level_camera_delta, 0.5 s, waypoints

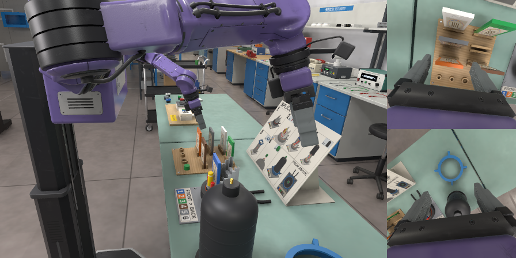R 223 188 477, 33 94 -8, -22 0 -97, 94. L 43 425 1129, 33 94 6, 16 0 -99, 86. Base. Camera 583, 1 38 93, 100 -2 0

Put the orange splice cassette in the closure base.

R500500499 L500541501501500501500 B500500500
